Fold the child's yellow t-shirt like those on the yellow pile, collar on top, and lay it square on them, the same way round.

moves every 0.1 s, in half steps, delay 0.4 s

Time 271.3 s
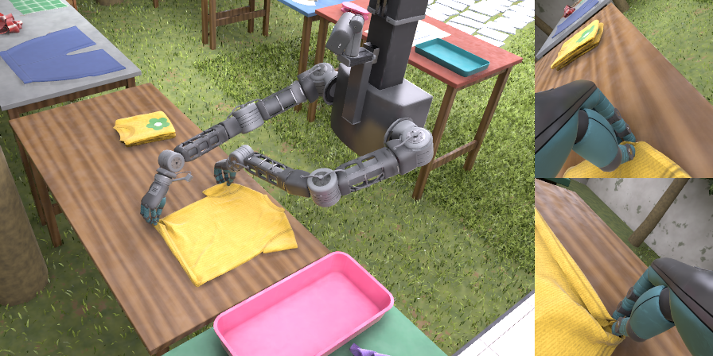C539 R420826580493599486455484412000t515537625i521551626m504551627r488547621e497769670 L478828645499600501567502426000t515464623i521451625m504452624r487453622e563766569

Lt506461479i496527485
Lt506460478
R503498499 L503500499
R503496499 L505496496502500501500
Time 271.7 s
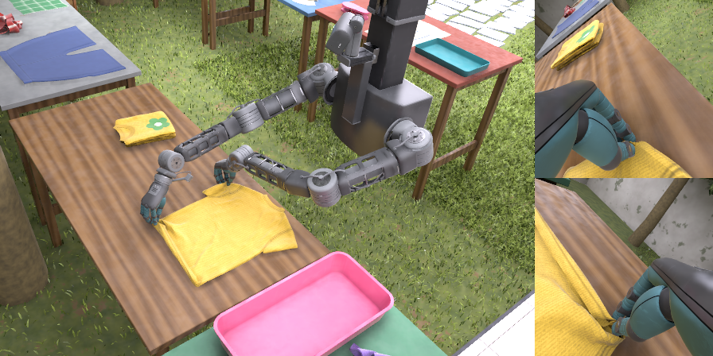C539 R420826580493599486455484412000t515537625i521551626m504551627r488547621e497769670 L478828645499600501567502426000t515463623i521450625m504452625r487453622e563766569

R504494498501502503500 L507490493503500502500
R506490492 L511482488503500502500
R511488488501502503500 L515472486505500503500
R512484486499502504500 L519468479507500505500
R516484484499504504500 L524466473507500507500
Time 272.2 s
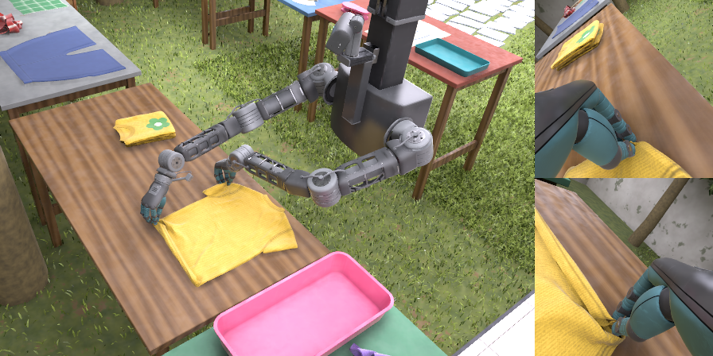C539 R421826580493599486455484412000t515537625i521551626m504551627r488547621e497769670 L479828644498600501567502426000t516462623i522450626m504453626r487453622e563766568

R517484482499504504500 L527466468505500506500
R519484479502502504500 L530468467507500505500
R519486476502502504500 L532470464507500505500
R520486475499504504500 L535476463508500506500
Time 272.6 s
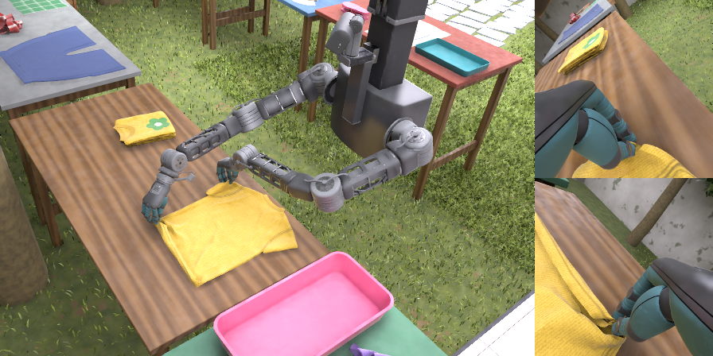C539 R422823578490599486454483413000t515537625i521551626m504551627r488547621e497770672 L481823641496600505567506426000t516462623i522450626m504452626r487453622e566765561

R523490474499504504500 L537480460508500506500e539496444
R524494475501502506500 L537486460507500505500
R524494473501502506500 L537488457507500505500
R523496474502504504500e504498491 L537494457507500505500
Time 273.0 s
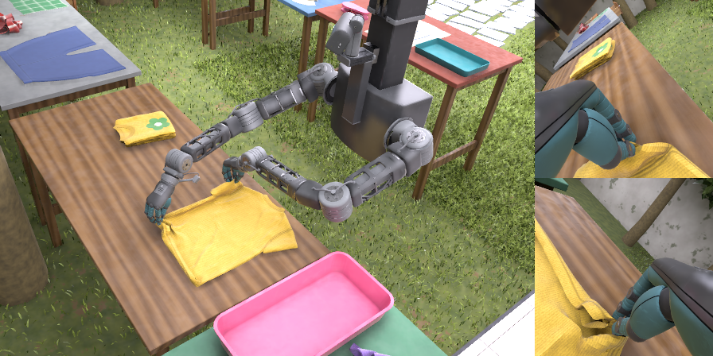C539 R425820574487598487453483414000t515537625i521551626m504552627r488547621e497770673 L487816635491599509566513426000t516462623i522450626m504452626r487453622e572765549

R524500475501504503500e502498489 L537500457508500506500
R523504474499504504500 L536504459507500507500
R523506474501502506500 L536508459505500506500
R521510476501502506500 L536514462507500505500
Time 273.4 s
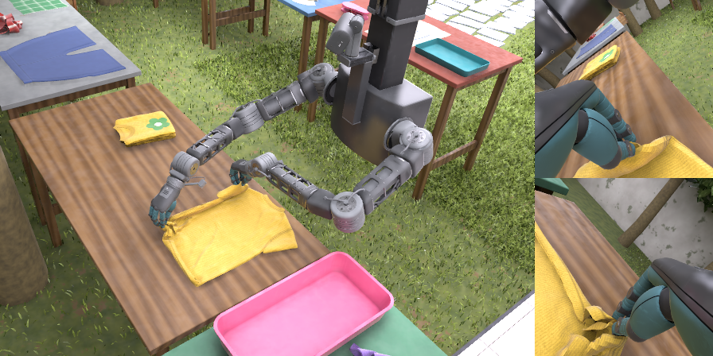C539 R430818569483598488452481415000t515537625i521551626m504552627r488547621e497771672 L494813626487598514566519427000t516462623i522450626m504452626r487453622e580765538

R520510478501504506500 L532518464508500506500
R519512479 L530524467508500506500
R518514481501504503500 L528526470505500506500
R513516485499504504500 L524528473507500505500
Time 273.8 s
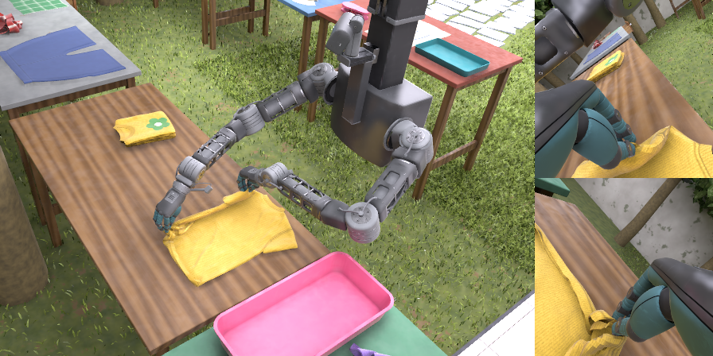C539 R434819563480597489450480416000t515537625i521551626m504552627r488547621e498771669 L501813618482597519565526428000t516462623i522450626m504452626r487453622e591767530

R512516486501502506500 L520526478507500505500
R510514490 L515526481505500503500
R507510493501502503500 L511520488502500504500
R503506495 L505514493503500502500
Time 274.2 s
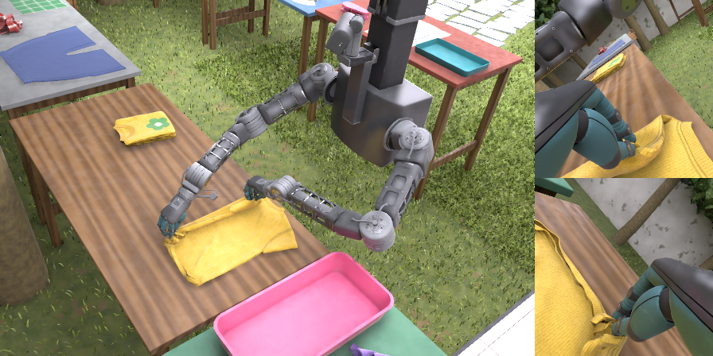C539 R438821559477597490448479417000t515537625i521551626m504552627r488547621e500773666 L507818611478595523564532430000t516462623i522450626m504452626r487453622e601769524

R502504497 L502508497
L501504498
hold
hold
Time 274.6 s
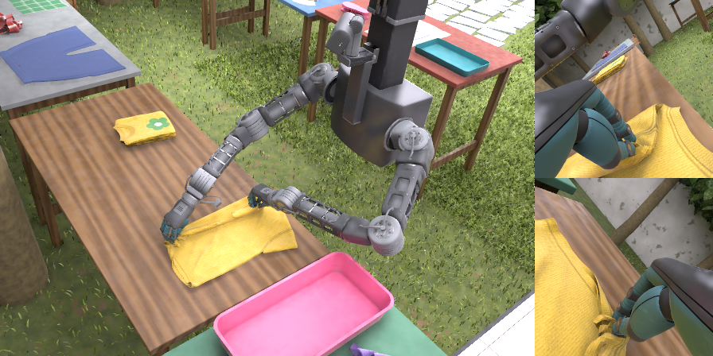C539 R440824557474596491448478418000t515537625i521551626m504552627r488547621e502774664 L511822607475593527563536431000t516462623i522450626m504452626r487453622e607771523

hold
R498500503
R495502504 L498502503
R491504506498500496500 L497504505498500499500
R488504506 L494504508
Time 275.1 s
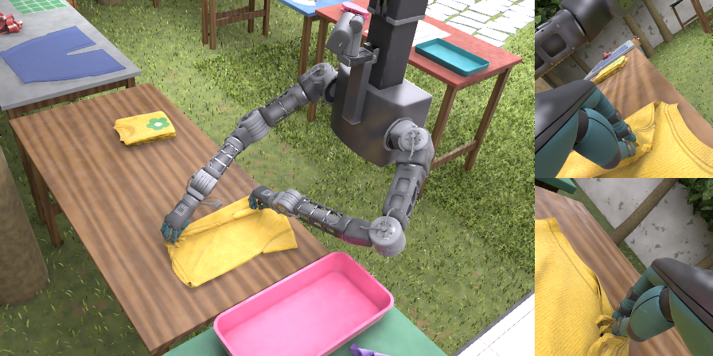C539 R440824556473596491448477418000t515537625i521551626m504552627r488547621e502774664 L511824606475593528563537432000t516462623i522450626m504452626r487453622e608772523

R485504507498500496500 L493504507498500499500
R485504507498500496500 L493504507498500499500
R485504507496500495500 L494506508
R485504507 L494506508498500499500
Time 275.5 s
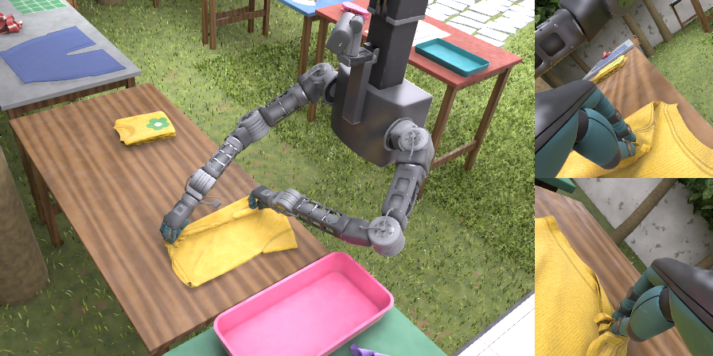C539 R439824557475596490447478418000t515537625i521551626m504552627r488547621e502774664 L511824607476593527563536431000t516462623i522450626m504452626r487453622e607772523

R489504505497500498500 L495504507
R493504503 L497502505498500499500
hold
R499502502
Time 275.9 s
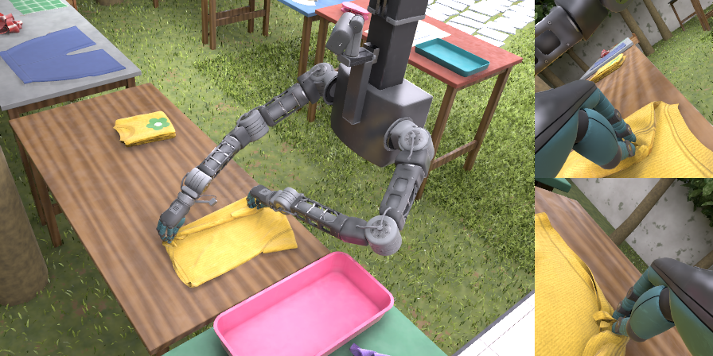C539 R436825558478597488447478418000t515537625i521551626m504552627r488547621e502774664 L509825609476593526563536431000t516462623i522450626m504452626r487453622e605773524

L500500500
hold
hold
hold
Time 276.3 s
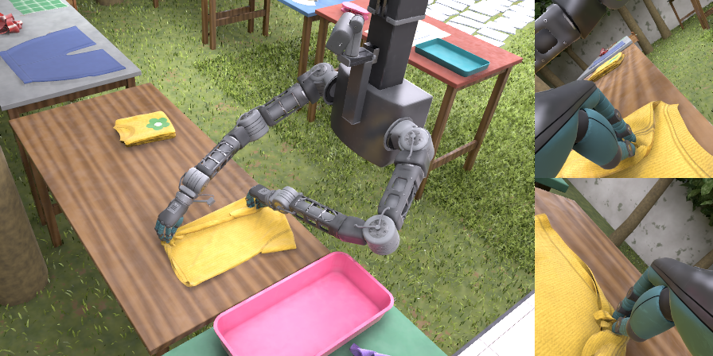C539 R435825559478597487447477419000t515537625i521551626m504552627r488547621e502773664 L509825609477594525563534431000t516462623i522450626m504452626r487453622e604773525

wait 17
R501502498t505541477i497475487m501487492r500502501 Lt505465481i496523487m501510493r500498500
R502500497501500498500t502521491i499492496m501500497r499510501 Lt502483493i499503498m500497498r499489501
R503500495t500495498i500512499m499514498r499520501 Lt500507501i499487501m500482500r499479500
R505500493t499485499i500518500m497518500r500521500 Lt499517501i499481500m500481500r499478500
R506500495t499481500i500521500m497517500 Lt500521502i499479500m501483500r501485499
R506498495t499481500i500513499m499510500r501508499 Lt500514501i500488499m501489500
R505500493t500487500i500504500m499503500 Lt500505500i500496499m501494500
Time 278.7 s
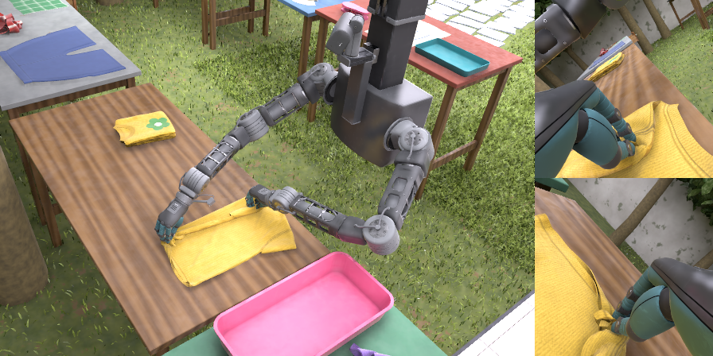C539 R435826559479597487446478419000t516538625i521552626m508552626r487550622e502773664 L509825609477594525563534431000t515461623i522449626m502452625r487450622e604773525

R505498493t500491500i500499500 Lm500498500
R503490495t500495500 L500492500t500499500i500501500
R504482498t500498500 L501482498
R504468501498500499500t500502501 L503466495e501480488
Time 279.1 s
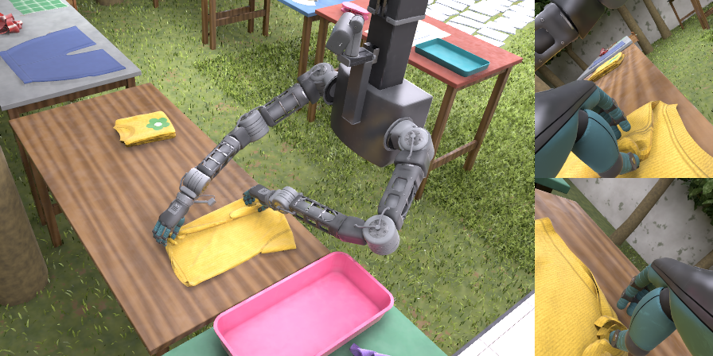C539 R436825558479597488446478419034t515523624i521572626m504571625r487570622e502773663 L509825609477594525563534431033t515478624i521428626m504431625r487429621e604773525

R507456505498498499500t500506501 L506456492498496499500
R508448510496492495500t500507501 L505452486498490499500
R511450515496488492500e479486534 L505454482497484498500
R513454523494488491500 L507458476498482496500
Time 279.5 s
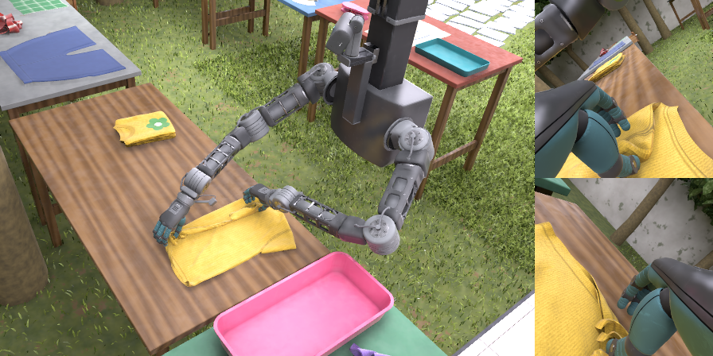C539 R437824557479597487446478419042t515515624i521571626m504572626r488572621e502773662 L509824609477594526563534431034t515478624i521429625m504429625r488429621e604772525

R515456525494488491500 L508460471498482496500
R513468523496490492500 L505470472498486499500
R509478516497492493500 L505480479498490499500
R504490508 L502492489
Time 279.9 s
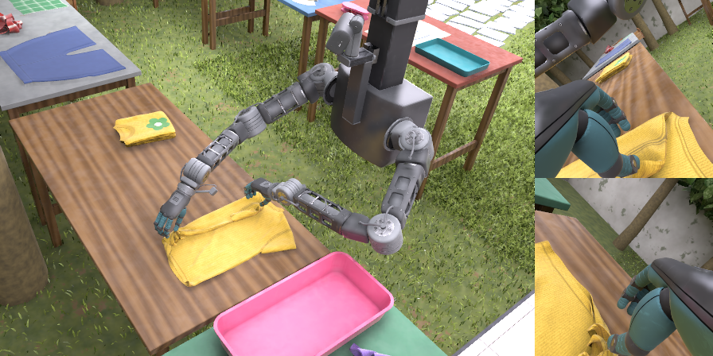C539 R439814558483597484449478417036t515521625i521571626m504572626r488572621e499771668 L510815607476594523568533434034t515478624i521429625m504429625r488429621e606768522

L501498496
hold
R500500500
L500500500
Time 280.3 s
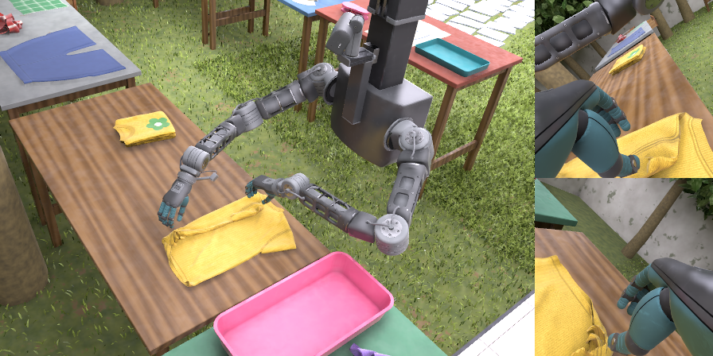C539 R442807562489597480454477414035t515522625i521571626m504572626r488572621e496770675 L511808601475595519575531441034t515478624i521429625m504429625r488429621e610767519

L499498494
L499498487497498501500
L497496476496498499500
L497494466496498499500
L492494451493496500500
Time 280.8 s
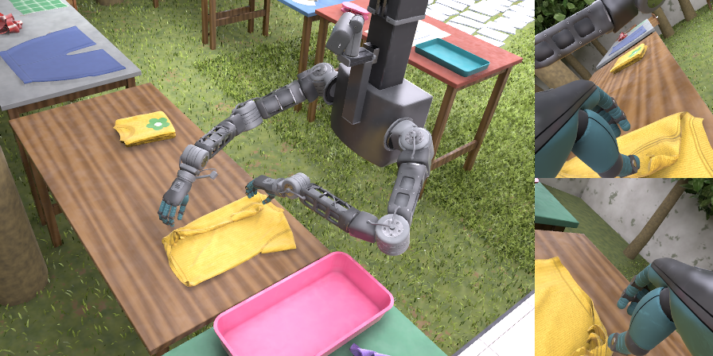C539 R442806563490597480455477414035t515522625i521571626m504572626r488572621e496770675 L511808601476595519575531441034t515478624i521429625m504429625r488429621e610766519

L490494437490496500500
L485492427488496499500
L482492417487494498500
L479494415487492498500
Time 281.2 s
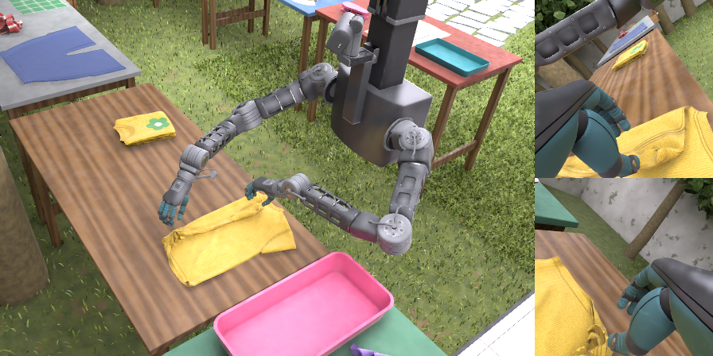C539 R442806563490597480455477414035t515522625i521571626m504572626r488572621e496770675 L511807597476596517576530442034t515478624i521429625m504429625r488429621e611764518

L476496415486494500500
L471498419486494500500e496478495
L467500421486494500500
L460500424486494500500
